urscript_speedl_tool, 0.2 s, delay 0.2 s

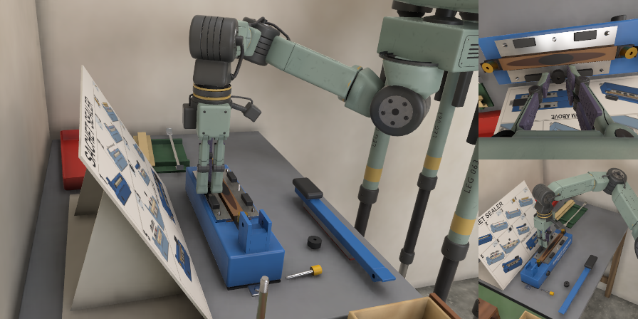R -32 346 704, 0 100 0, 20 0 -98, 29. Base. Camera 1201, 3 40 92, 100 -7 0

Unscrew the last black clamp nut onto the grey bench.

speedl(in_tool([0.001, -0.001, -0.001, 0.01, 0.00, 2.09]), a=5)
rq_move(194)
set_base([0.000, 0.000, 0.00])
